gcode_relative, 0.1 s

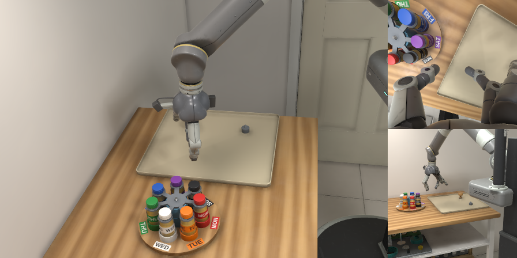R 693 87 147, 7 1 -100, 12 -99 0, 60, tips 0 -42 176, 30 125 157, 0 41 178, -30 125 157. Camera 649 1055 864, 3 -82 -57, -100 2 -8

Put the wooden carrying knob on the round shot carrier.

G91 G1 X-0.2 Y-23.6 Z-4.1 A-0.1 B-0.5 C-1.8 S60.5
